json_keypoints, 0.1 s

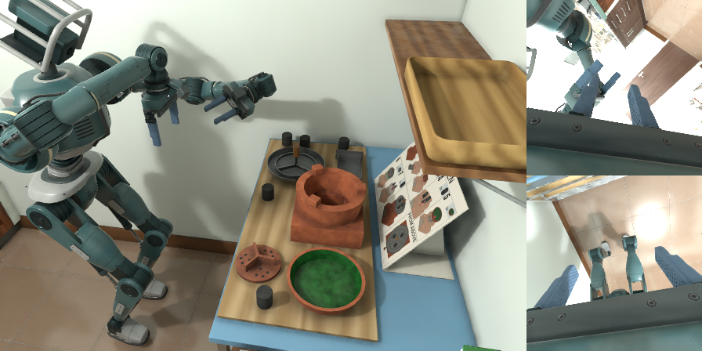R 410 -71 334, 0 0 -100, 0 -100 0, 110. L 502 62 325, -62 -76 -17, 73 -49 -49, 42. Base. Camera 891 -897 876, -19 77 -61, 97 22 -2
{"right": {"points": [410.5, -70.7, 454.4, 410.5, -5.7, 334.4, 410.5, -135.7, 334.3]}, "left": {"points": [577.0, 153.2, 345.2, 524.6, 46.7, 309.9, 479.7, 76.7, 339.8]}, "base": [0.0, 0.0, 0.000]}

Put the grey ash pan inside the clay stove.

{"left": {"points": [577.0, 153.3, 345.2, 524.5, 46.8, 310.0, 479.7, 76.8, 340.0]}, "base": [6.2, -1.0, 0.000]}
